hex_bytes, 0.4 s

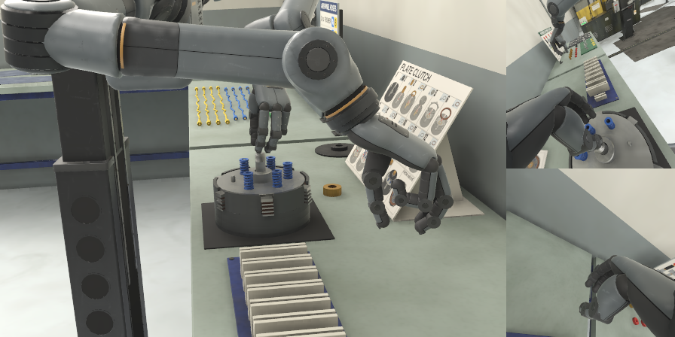R 171 292 727, -1 100 1, 98 1 -20, 29, tips 17 24 124, 26 70 125, 6 70 125, -13 40 67. L 0 318 1211, -19 98 -1, -32 -5 95, 31, tips 17 -23 124, 26 -71 125, 6 -70 124, -13 -40 67. Base. Camera 493, -1 29 96, 100 4 0

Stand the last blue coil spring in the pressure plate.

800800800800800800B26800800800800800800800800800800800800423A926F76EF7CE4EBACB800800800800800800800800800800800800800800800
